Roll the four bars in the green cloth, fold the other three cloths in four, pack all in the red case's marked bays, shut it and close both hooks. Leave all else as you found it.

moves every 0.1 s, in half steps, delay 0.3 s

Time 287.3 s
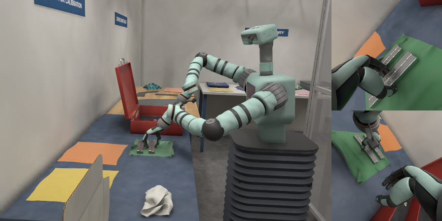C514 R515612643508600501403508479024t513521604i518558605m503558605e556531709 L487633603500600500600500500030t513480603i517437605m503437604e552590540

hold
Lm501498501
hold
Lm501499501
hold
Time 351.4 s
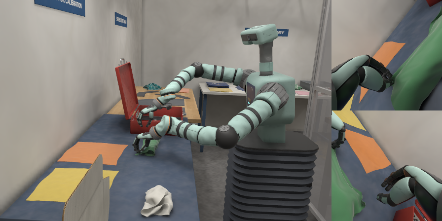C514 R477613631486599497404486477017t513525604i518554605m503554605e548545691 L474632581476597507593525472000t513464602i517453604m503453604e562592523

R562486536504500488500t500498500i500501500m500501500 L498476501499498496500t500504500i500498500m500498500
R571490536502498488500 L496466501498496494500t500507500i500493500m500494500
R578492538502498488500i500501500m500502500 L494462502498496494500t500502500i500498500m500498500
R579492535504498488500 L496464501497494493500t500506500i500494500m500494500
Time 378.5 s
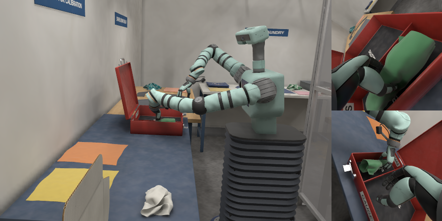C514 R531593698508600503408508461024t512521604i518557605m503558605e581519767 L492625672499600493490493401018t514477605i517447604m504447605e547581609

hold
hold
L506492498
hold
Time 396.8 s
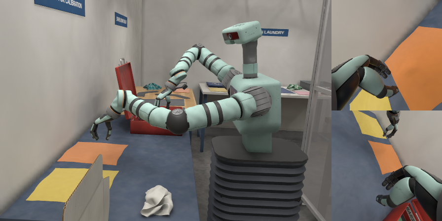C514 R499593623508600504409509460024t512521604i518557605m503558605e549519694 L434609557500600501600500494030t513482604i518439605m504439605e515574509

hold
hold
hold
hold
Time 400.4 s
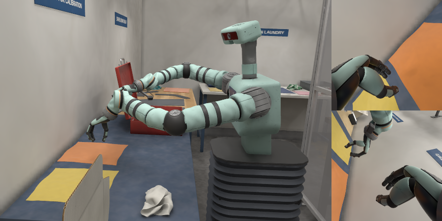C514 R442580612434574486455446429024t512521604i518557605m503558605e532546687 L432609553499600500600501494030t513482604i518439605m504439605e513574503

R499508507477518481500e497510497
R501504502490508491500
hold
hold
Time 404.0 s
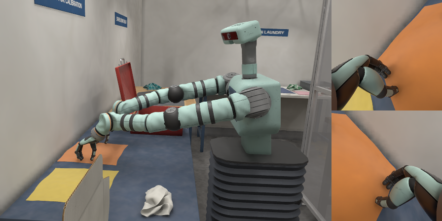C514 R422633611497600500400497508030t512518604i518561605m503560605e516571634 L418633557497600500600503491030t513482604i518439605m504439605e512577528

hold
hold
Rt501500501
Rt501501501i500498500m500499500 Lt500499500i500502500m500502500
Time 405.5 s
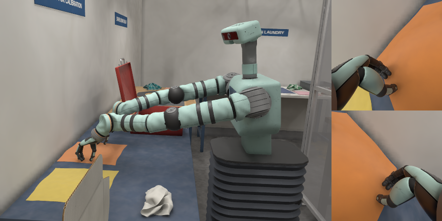C514 R423633611497600500400497508021t513523604i518557605m504557605e516572632 L418633557497600500600503491023t513478604i518443605m504442605e512577529

Ri500497500m500497500 Lt500496499i500503499m500502499
Rt499492502i500504501m500502501 Lt501491498i500506498m500503499
Rt499492502m500502501
Rt499498501i500501500m500500501 L506496500
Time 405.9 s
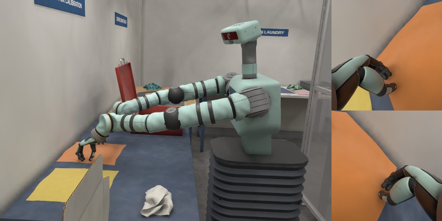C514 R423634611497600500400497508008t514532602i518551604m504553604e516572632 L418634557497600500600503491018t513475604i518445605m504444605e512577529

Rt500505499i500496499m500498499 Lt499507502i500496502m500500501
Rt501509498i500493499m500497499 Lt499505502i500497502
Lt499505502m500501501
R507496501m500498500 Lt500500501m499500500
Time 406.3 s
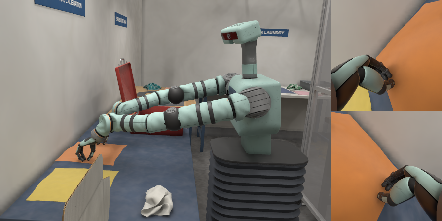C514 R422634611497600500400497508013t513528603i518553605m504554605e516572632 L418634557497600500600503491006t514467602i518450603m504447604e512577529

Rt499492502i500504501m500501501 Lt500495499i500504499m500502499
Rt499491503 Lt501492498i500506498m500503499
Lt500494499i500504499
Rt500498501i500501501 Lt500495498i500503499
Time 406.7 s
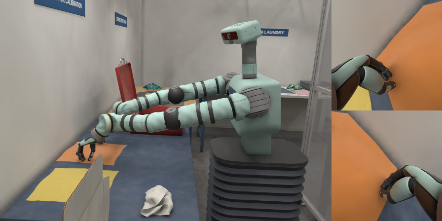C514 R422634611497600500400497508001t514536602i518547604m504551604e516572631 L418634557497600500600503491011t513471604i518447605m503447605e512577529

Rt500503499i500497499m500499499 Lt500496499i500503500m500502500
Rt501508497i500494498m500497499
Rt501509497i500494498 Lt499509503i500497502m500499501
Lt499506502i500497501
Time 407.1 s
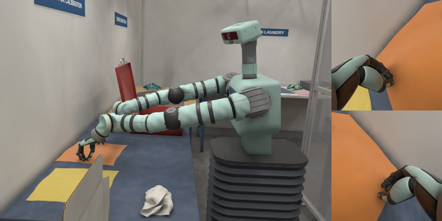C514 R422634611497600500400497508010t513529604i518552605m504552605e516572631 L418634557497600500600503491000t513464602i518453604m504450604e512577529

Rt499494503i500504502m500500501 Lt500506502i500498501m500500501
Rt499493503m500502501 Lt500504501
Rt499498501i500501500m500500501 Lt500504501
Rt499497501i500501501m500501501 Lt500504501
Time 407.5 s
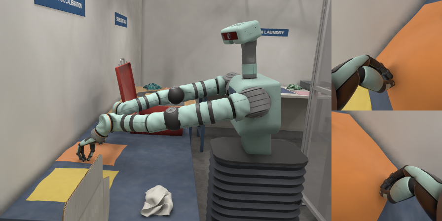C514 R422634611497600500400497508000t514537601i518547603m504549604e516573631 L418634557497600500600503491004t513467604i518451605m504450605e512577529

Rt500502500i500498500m500499500 Lt500504501
Rt500506498i500496499m500498499
Rt501509497i500494498m500497499
Rm500497499 Lt500499500i500502500m500501500
Lt500495498i500504498m500502499
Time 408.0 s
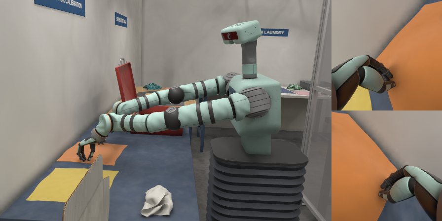C514 R422634611497600500400497508004t513533604i518549605m504550605e516572631 L418633557497600500600503491006t513470604i518451605m504451605e512577529

Ri499497499 Lt501491497i500507498m500503499
Rt500494502i500502501m500502501 Lt501490497i500506498m500503499
Rt500498501i499500500m500501501
R509496501t500498502i500498501m500498501
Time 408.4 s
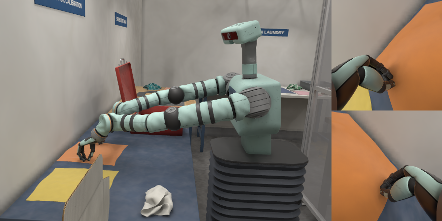C514 R422634611497600500400497508000t513538602i518546604m504547604e516573631 L418634557497600500600503491002t513468603i518454604m504452605e512577529

Li499504499m500501500
Rt500501502i500497501m500496501 Lt500502502i500502501m500503501
Rt500503501i500495500m500496501 Lt500501502
Rt500504500i500494499m500495500 Li500504500m500504501
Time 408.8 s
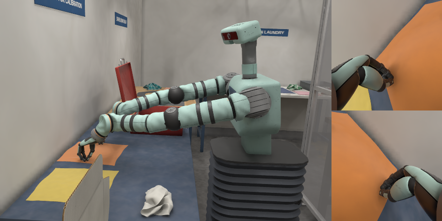C514 R422634611497600500400497508000t513535604i517546605m504546605e516572631 L418634557497600500600503491000t513463602i518455604m504454604e512577529

R507500501t500505500i500493498m500494500 L506498500t500497501i500505499m500505500
Rt500505498i500495498m500498499 Lt500496500i500506498m500505500
Rt501510497i499492497m500498498 Lt500494499
Rt501516495i498489496m500496498 Lt501494498i499505498m500502499
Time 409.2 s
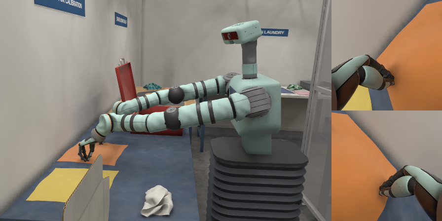C514 R422633611497600500400497508000t513536605i518544606m504542606e516572631 L418633557496600500600504491000t512465605i518456606m504458605e512577529

Rm500495498 Lt502490496i498507497m500503498
Ri499490496 Lt502487495i498509496m500503497
hold
hold
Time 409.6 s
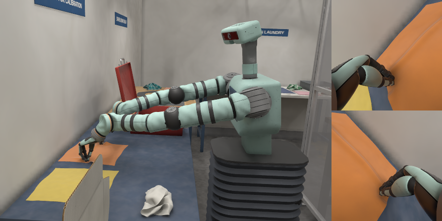C514 R422633611497600500400497508000t512537605i517542605m503540605e516573631 L418633557496600500600504491000t512464605i518458605m503460606e512577529

Lm501503499
hold
hold
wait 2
R507496501 L506496500
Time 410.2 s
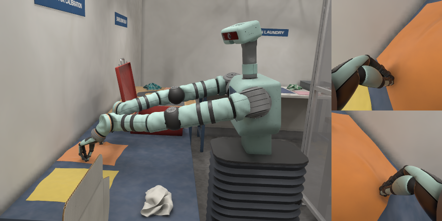C514 R422633611497600500400497508000t512538605i518542605m503539605e516573631 L418634557497600500600503491000t512463605i518458605m504461605e512577530

hold
hold
R507496501
hold
hold
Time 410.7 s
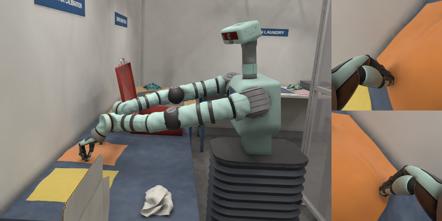C514 R422633611497600500400497508000t512538605i518542605m503539605e516572632 L418633557497600500600503491000t512463605i518458605m504461605e512577529

R510492503i499490496m501497498 L509492496t502489496
R512488504499500498500t502510497i499493497m500499499 L511488496499500498500t501493497i499506498m500500499
R515486505t501499499i500503500m500505500 L512486497t501503500i500497500m500492501
R515486505t501500499i499500500m500502500 L510486498t501502500i500499500m500495500
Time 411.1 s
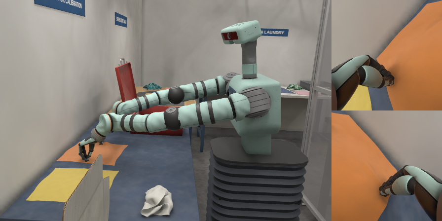C514 R422633611497600500400497508000t512538605i518542605m503539605e516572631 L418633557497600500600503491000t512463605i518458605m504461605e512577529

Rt501495499i500506501m500507500 L510490498t500507500i500494499m500491500
Rt500490500i500509500m500510501 Lt501511500i500489500m500489500
Rt500488499i500511500m500513500 Li500489500m500490500
Rt500491500i500512500 Li500491500
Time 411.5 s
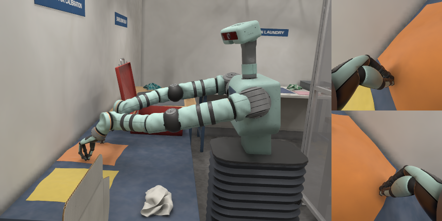C514 R424632612498600500400498508000t512536605i518543606m503542605e515570638 L419632556497600500600503491000t512466605i517457606m504456605e512578525

Ri500506499m500505500
hold
hold
Rt500498500i500502500m500502500 Lt500502500i500499500m500498500
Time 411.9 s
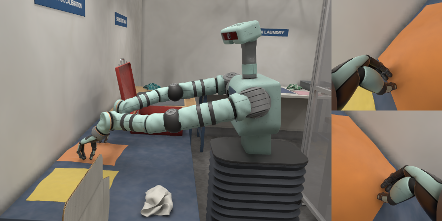C514 R424632612498600500400498508015t512525604i518553606m503554605e515570638 L419632556497600500600503491017t513475605i517446606m504445605e512578524

Rt500495500i500505500m500505500 Lt500505500i500496500m500495500
Rm500504500 Lm500496500
hold
hold
hold
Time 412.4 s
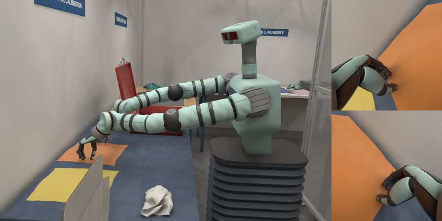C514 R424632612498600500400498508022t512522605i518557605m503557605e515570638 L419631556498600500600502491022t513478605i517443605m504443605e512578524

Rt500498500i500502500m500502500 Lt500502500i500498500m500498500
Rt500495500i500505500m500505500 Lt500505500i500495500m500495500
Ri500504500
hold
hold
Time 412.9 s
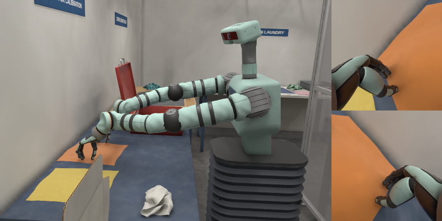C514 R424632612498600500400498508030t512518605i518561605m503560605e515570638 L419632556498600500600502491030t513482605i517440605m504439605e512578525

hold
Rt500498500i500502500m500502500 Lt500502500i500498500m500498500
Rt500496500i500505500m500504500 L506498500t500504500i500496500m500496500
Ri500504500
R506498500
hold
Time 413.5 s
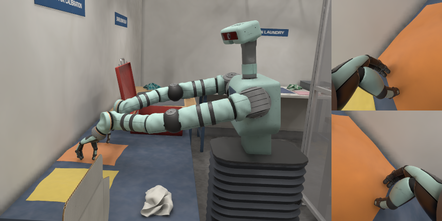C514 R424632612498600500400498508039t512513605i518565605m503565605e515570638 L419632556498600500600502491039t513486605i518435605m503435605e512578525

hold
Rt501498500i500502500m500502500 Lt500502500i500498500m500498500
Rt501496500i500504500m500504500 Lt500504500i500496500m500496500
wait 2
Rt500498500i500502500m500502500 Lt500503500i500498500m500498500
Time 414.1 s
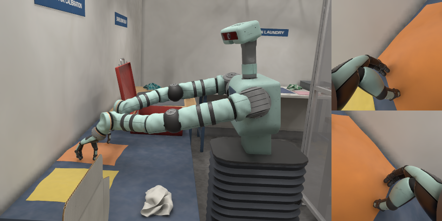C514 R424632612498600500400498508046t512510605i518569605m503569605e515570638 L419632556498600500600502491046t512490605i518431605m503431605e512578525

Rt500497500i500503500m500503500 Lt500503500i500497500m500497500
hold
hold
hold
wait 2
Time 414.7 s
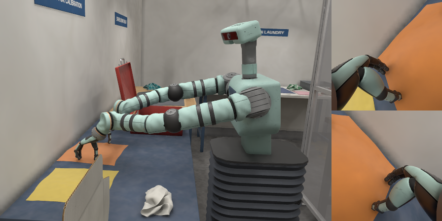C514 R424632612498600500400498508057t513505605i518574605m503574605e515570638 L419632556498600500600502491057t512495605i518426605m503425605e512578525

hold
L508496499
hold
R507496501
L507494501
hold
L506496500
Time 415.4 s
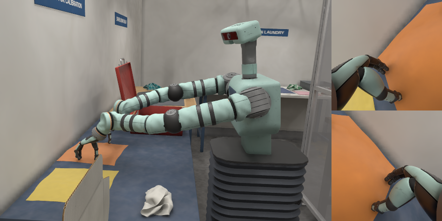C514 R424632612498600500400498508058t513504605i518575605m503575605e515570638 L420632556498600500600502491057t512495605i518425605m503425605e512578524

R505498502 L506498498
R504500500 L506500500
R506502500 L506502500
R507504501 L506504500
